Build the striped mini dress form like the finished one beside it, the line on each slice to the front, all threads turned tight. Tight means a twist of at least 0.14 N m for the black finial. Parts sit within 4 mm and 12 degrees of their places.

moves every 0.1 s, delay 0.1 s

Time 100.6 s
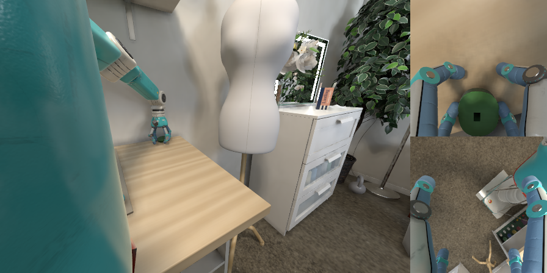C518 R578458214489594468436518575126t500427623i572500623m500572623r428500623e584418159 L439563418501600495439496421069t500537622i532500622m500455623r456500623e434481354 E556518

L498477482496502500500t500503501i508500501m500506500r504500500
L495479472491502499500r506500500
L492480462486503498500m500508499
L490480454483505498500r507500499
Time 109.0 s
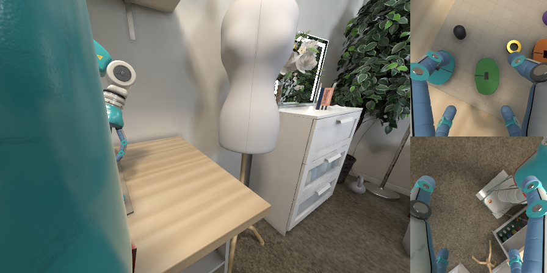C518 R578458214489594468436518575126t500427623i572500623m500572623r428500623e584418159 L428538331474588460407466486095t500554623i554500623m500445623r446500623e394447320 E556518

L540478519508536492500e510507516
L542482519508537488500e510507515
L543484518507537486500e508506513
L545486515505537485500
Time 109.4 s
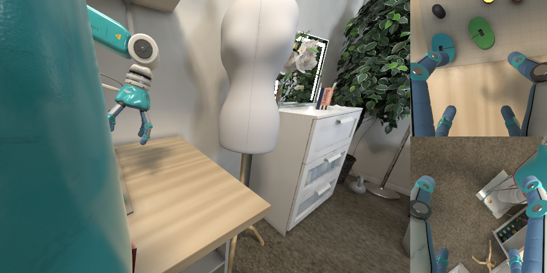C518 R578458214489594468436518575126t500427623i572500623m500572623r428500623e584418159 L446530341472595486409478536096t500554623i554500623m500445623r445500623e397450326 E556518

L546487513503536484500
L546488510501534484500
L543490507499531486500
L533493505499525490500
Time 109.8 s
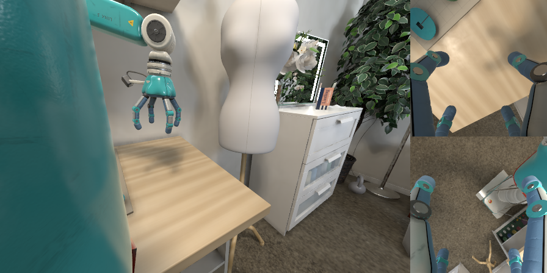C518 R578458214489594468436518575126t500427623i572500623m500572623r428500623e584418159 L469524347493600501442496581096t500554623i554500623m500445623r445500623e404453334 E556518

L523495503499517493500
L511496501499508496500
L503498499
hold
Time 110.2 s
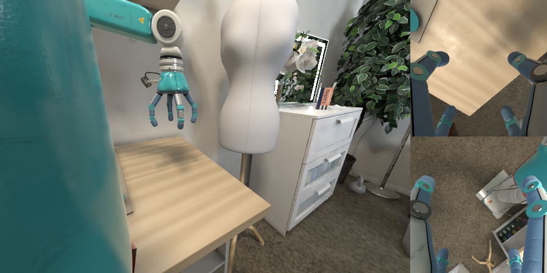C518 R578458214489594468436518575126t500427623i572500623m500572623r428500623e584418159 L476523347500600500456500590096t500554623i554500623m500445623r445500623e406453336 E556518

L499499500500500500500
hold
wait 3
B497500501
B490500505
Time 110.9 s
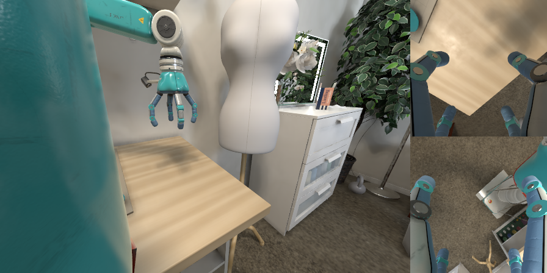C518 R578458214489594468436518575126t500427623i572500623m500572623r428500623e584418159 L476523348500600500456500590096t500554623i554500623m500445623r445500623e406453336 E556518

B480500512
B471500518
B462500523
L498499499 B453500529
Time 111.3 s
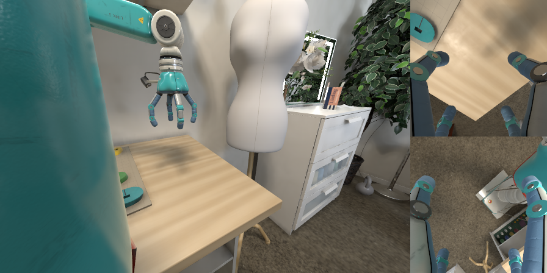C518 R578458214489594468436518575126t500427623i572500623m500572623r428500623e584418159 L476523347500600500456500590096t500554623i554500623m500445623r445500623e406453336 E556518

L498499499 B446500533
R498498499 B441501537
B437501542
B434500548
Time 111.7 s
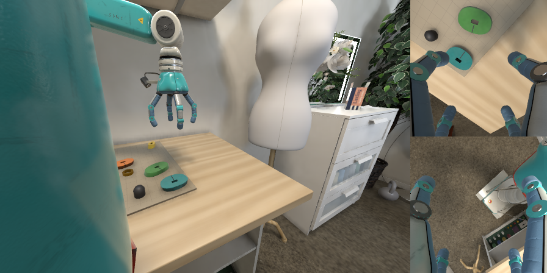C518 R578458214489594468436518575126t500427623i572500623m500572623r428500623e584418160 L476523347500600500456500590096t500554623i554500623m500445623r445500623e406453336 E556518

B432500552
B433500552
L500499500 B435500554
B440499554
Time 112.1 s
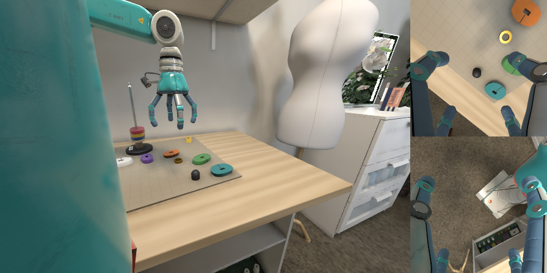C518 R578458214489594468436518575126t500427623i572500623m500572623r428500623e587418161 L476523348500600500456500590096t500554623i554500623m500445623r445500623e411453339 E556518

L500499500 B445499552
B451499547
B459499542
B468500537
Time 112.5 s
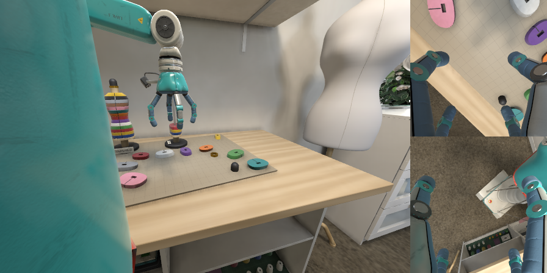C518 R578458214489594468436518575126t500427623i572500623m500572623r428500623e586418160 L475523347500600500456500590096t500554623i554500623m500445623r445500623e409453338 E556518

B477499530
B487499524
L502499501 B499500518
B512500520
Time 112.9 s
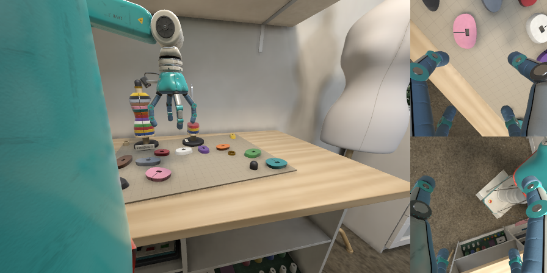C518 R578458214489594468436518575126t500427623i572500623m500572623r428500623e585418159 L476523347500600500456500590096t500554623i554500623m500445623r445500623e407453337 E556518

B526500528
L501500501 B539500538
B549500548
B555501558
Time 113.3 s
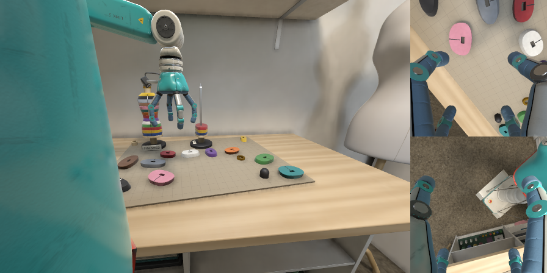C518 R578458214489594468436518575126t500427623i572500623m500572623r428500623e581418157 L476523348500600500456500590096t500554623i554500623m500445623r445500623e406453336 E556518

B558502564
L499499500 B557503562
L499499500 B553504551
B543505536
